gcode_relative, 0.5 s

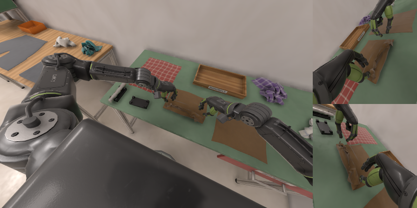R 428 -86 938, -1 18 -98, 75 65 11, 18, tips 15 31 124, 23 63 125, 6 64 125, -10 40 66, -21 39 60. L 424 105 935, -1 -18 -98, -75 65 -11, 19, tips 15 -30 124, 24 -64 125, 6 -65 125, -10 -41 66, -22 -39 60. Base. Head 25 58. Camera 85 29 1429, 48 22 -85, 42 -91 0

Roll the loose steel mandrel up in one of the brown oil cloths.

T1 G91 G1 X-11.5 Y14.9 Z-10.1 A5.5 B-4.1 C-13.6 S21.8
T2 G91 G1 X-12.5 Y-15.9 Z-8.7 A-5.1 B-3.7 C13.5 S21.7
